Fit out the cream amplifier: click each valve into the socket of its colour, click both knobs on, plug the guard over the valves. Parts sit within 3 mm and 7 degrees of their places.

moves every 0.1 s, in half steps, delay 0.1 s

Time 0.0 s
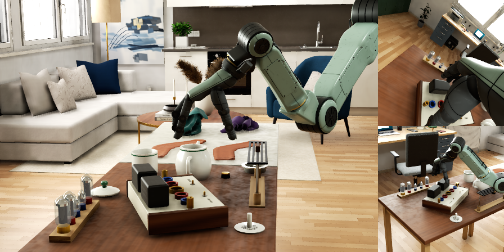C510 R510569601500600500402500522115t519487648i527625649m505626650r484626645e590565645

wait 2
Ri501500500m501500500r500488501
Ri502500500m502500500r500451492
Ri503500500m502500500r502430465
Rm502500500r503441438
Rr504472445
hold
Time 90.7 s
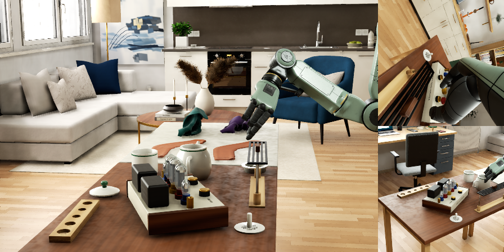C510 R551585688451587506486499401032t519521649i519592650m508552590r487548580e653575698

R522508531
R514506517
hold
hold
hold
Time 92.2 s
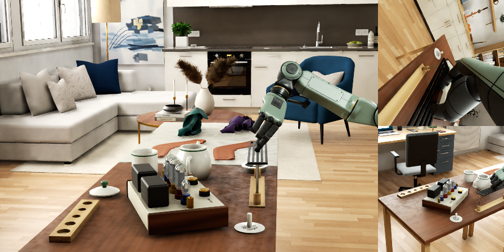C510 R556597694451587507487501401022t520528649i520585650m508552590r487548580e660575697

Rt500502499i500498499m500500499
Rt500506499i500495499m500500497r500500497
Rt501511498i501492498m500499496r500500496
Rm500500496
Rt501510498i501491498m500500496r500500496
Rm500500496
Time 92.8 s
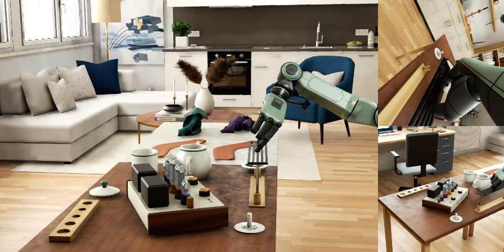C510 R556597694451587507487501401020t520529648i520584650m508552585r487548576e660575697

Rm500500496r500500497
Rm500500496r500501497
hold
R500490500m500500496r500501497
R500478500
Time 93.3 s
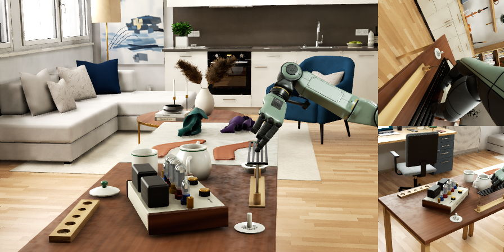C510 R556597694451587507487501401020t520529648i520583650m508552580r487549571e660575697

R500466500m500501497r500501497
R501458499
R499452499
R494452497m500501499r499501499
R485450490500496500500
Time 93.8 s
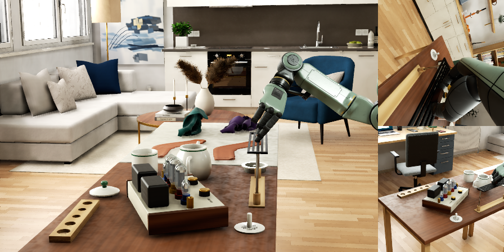C510 R556586694451587507487501401020t520529648i520583650m508553576r487551568e655575698

R472446480500494500500
R455448469500492500500
R441452457500490500500
R430458448500488500500
R423464444500486500500
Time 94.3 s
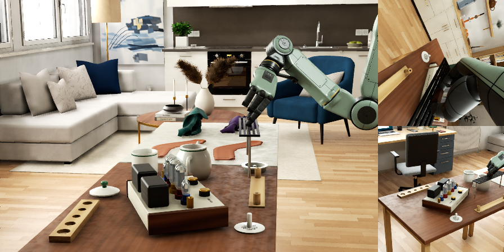C510 R544573685450587504494501400021t520529648i520583650m508554575r486551567e634572701

R420470444500484500500
R418474443499482501500
R418478443499482501500
R417482441499484501500
R416484440499484501500
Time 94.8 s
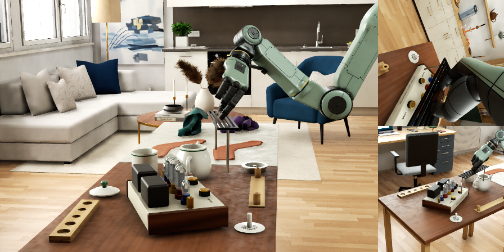C510 R521566669451587497510502401021t520529648i520583650m508554575r486551567e609561698

R418488440499484501500
R423492444499488501500
R428494450500490503500
R437496456500490503500
R447500463
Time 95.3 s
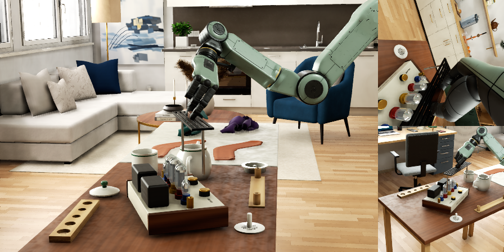C510 R499563653452587490523502403021t520529648i520583650m508554575r486551567e591548692

R459510473499496501500
R473520481
R487530493
R497538500
R501536504
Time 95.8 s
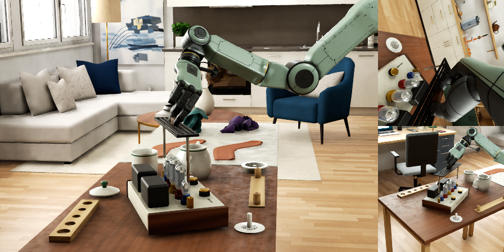C510 R491569647452587489525501403021t520529648i520583650m508554575r486551567e587544690

R500524503
R501510501
hold
hold
R501502499501498499500
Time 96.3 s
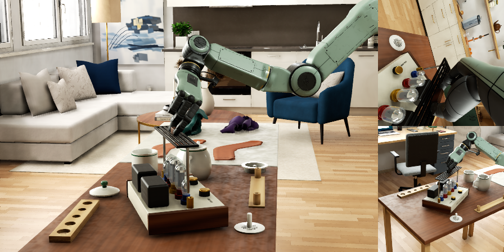C510 R491573647452587489525501403021t520529648i520583650m508554575r486551567e588545690

R501508499501496499500
R501512499501496499500
R500512500t499510498
R500514500
R501514501
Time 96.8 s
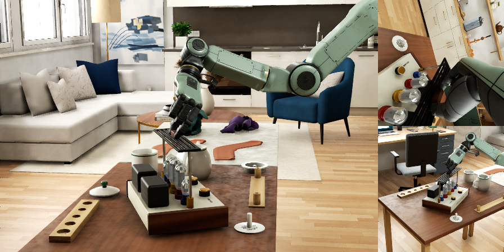C510 R491577647453588488528502404021t520529648i520584650m508554575r486551567e588545690

R501508501
hold
Rt501507499
hold
R500500503
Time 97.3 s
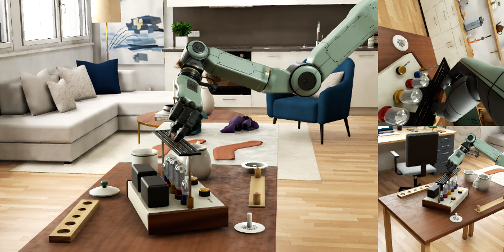C510 R491578646453587488528502404020t519531648i520586650m508554575r486551567e588545690

R500482503
R500466503
R500472503
R500488500
hold
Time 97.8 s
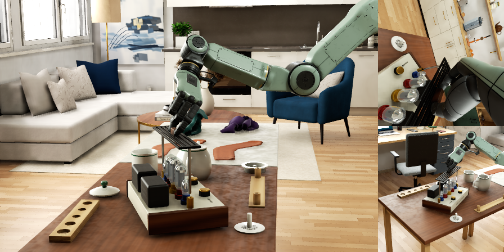C510 R491574647453588488527502404020t520530649i520584650m508554575r486551567e587544690

hold
R503504500499502501500
R503508500497502500500
R501510501
R501512501
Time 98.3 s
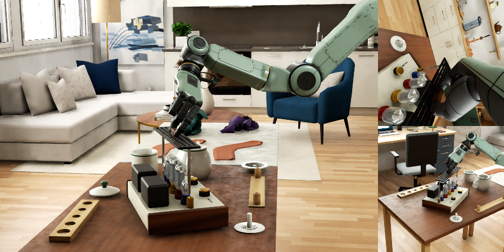C510 R491575647453587488527501404020t520530649i520584650m508554575r486551567e588545690

R500516500
R500516500
R503510500
R503502500
hold
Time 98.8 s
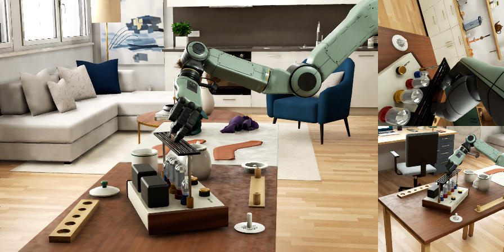C510 R491579647453588488527501404020t520530649i520584650m508554575r486551567e589546690

hold
R500508500
R501516501
R501520501
R500518500
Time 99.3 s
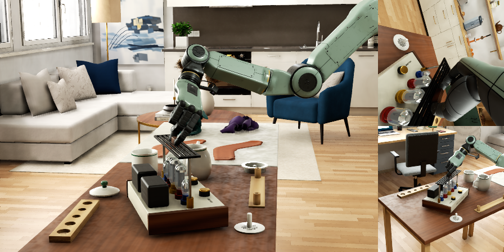C510 R491582647453587488527501404020t520530649i520584650m508554575r486551567e589546690

R500514500
R500510500t500507499i501492499
R501506501t500502500i500497500
Rt500499500i500501500
hold
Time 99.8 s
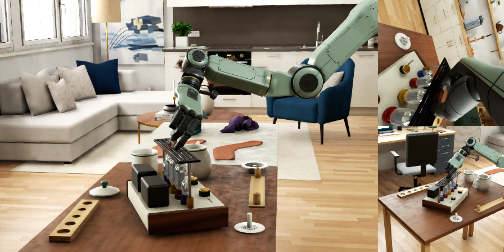C510 R491584647453587488527501404022t519529649i520585650m508554575r486551567e590547690

Rt501499500i500501500
Rt501499500i500501500
Rt501497500i500503500
Rt501492500i500507500m500499504r500499504
Rt501491500i500508500m500498508r500499506
Rt501492500i500508500m500499510r501499506
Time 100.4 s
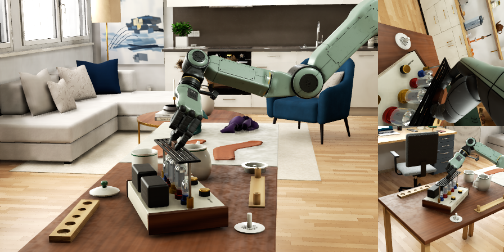C510 R491584647453587488527501404031t519522649i519591650m508553579r486550571e590547690

Rt501495500m500499508r501499507
Rm499500506r500499506
Rt500501500i500497500m499500504r500499505
Rt500505500
Rt501510499i501493500m500500498r500500499
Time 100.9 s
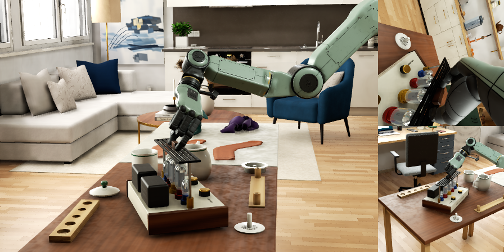C510 R491584647453587488527501404034t519519649i519594649m508552589r486549579e590547690

Rt501512499i501491500m501500496r500500496
Rt501510499i501491500
Rt500504499i501493499m500500496r500500497
Rt500504500m500500496r500500497
Rt500503500i500498500m500500496r500500497
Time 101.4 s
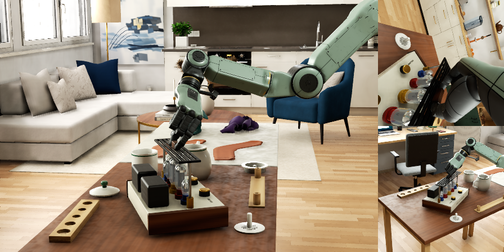C510 R491584647453587487527501404021t520529648i520586649m508552583r486549574e590547690

Rt500501500i500500501m500500497r500501497
Ri500501500m500501499r500501499
Rt500499500i500501500m500501501r500500501
Ri500501500m500500503r500499503
Rm500500504r500499503
Rr500500503
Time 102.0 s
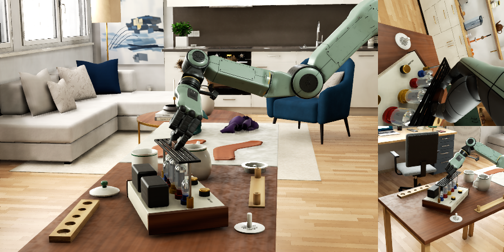C510 R491584647453587487527501404022t519529648i519587649m508552583r486549574e590547690

Rm500500503
Rr500500502
Rm500500502
hold
Rr500500501
hold
Rm500500501
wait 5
R500490500
R500476500
